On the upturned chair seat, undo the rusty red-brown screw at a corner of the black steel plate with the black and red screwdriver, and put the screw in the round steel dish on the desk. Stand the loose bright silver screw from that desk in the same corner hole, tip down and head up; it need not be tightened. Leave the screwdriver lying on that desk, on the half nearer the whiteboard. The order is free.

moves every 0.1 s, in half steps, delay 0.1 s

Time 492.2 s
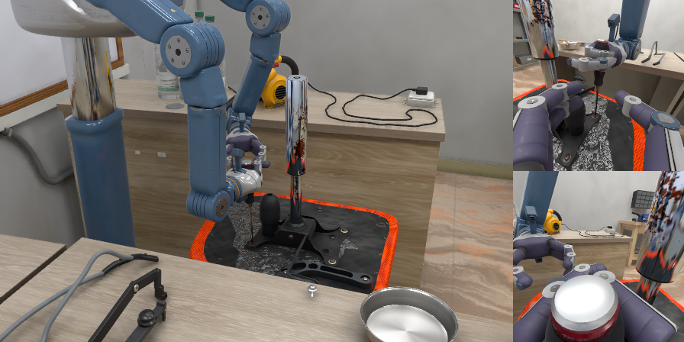C525 R504632544554500584584489446000t500502637i512468564m488468563e464552504 L491639560510514401401500489042t500530645i512471647m488471647e503553612

Rm500546458
R444528525519486511500m500546457
R443528526521486512500m500544458
R442530528521486512500m500543455
Rm500546458
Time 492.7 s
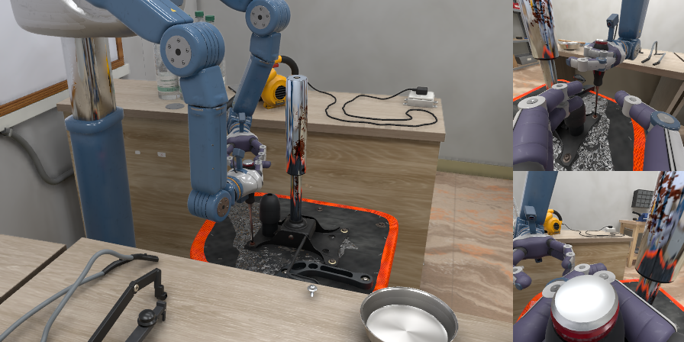C525 R505633544553501585584490447000t500502637i512468564m488468563e464552505 L490639560510514401401500489042t500530645i512471647m488471647e503553612

R439532528523486513500m500544458
Rm500544457
Rm500546458
Rt500509497m500546457
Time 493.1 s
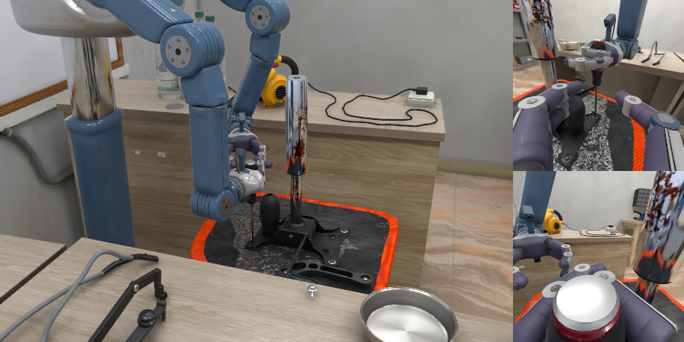C525 R506633544553501585585490448000t500502637i512468564m488468563e465552505 L490639560510513401401500489042t500530645i512471647m488471647e503553612

R502500497500500500500m500544458 L502500497
Rt500509496m500543455
Rm500547458
Rt500507497m500545459 L497498501
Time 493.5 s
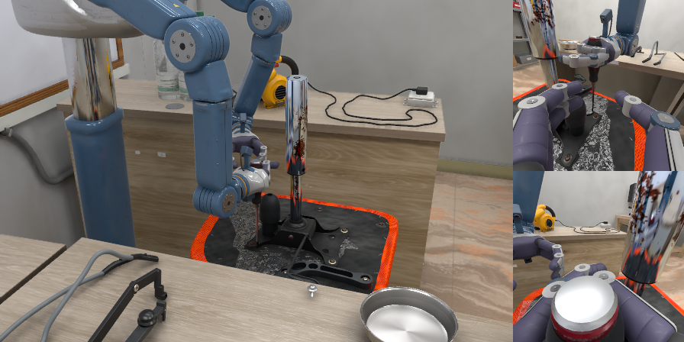C525 R507633543555503584584493446000t500502637i512468564m488468563e465550504 L492639559510514402401500489042t500530645i512471647m488471647e503553612

Rm500545458
R495496504t500506497m500548459
Rm500547459
Rt500506497m500546460
